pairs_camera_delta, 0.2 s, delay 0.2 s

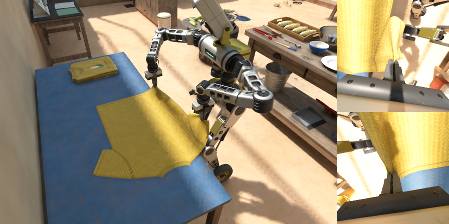R -94 -190 1648, 7 73 68, -90 35 -28, 3. L 190 33 1300, 7 74 67, 90 -34 28, 3. Base. Camera 1795, 0 -76 -65

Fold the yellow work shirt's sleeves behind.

R: position x=-10 y=-3 z=-9 rotation rx=+1.9 ry=+2.2 rz=-2.6 grip=-3 | L: position x=-29 y=-6 z=-23 rotation rx=+0.0 ry=+0.0 rz=+0.0 grip=-2 | base forward=+0 left=+0 turn_left=+0.0
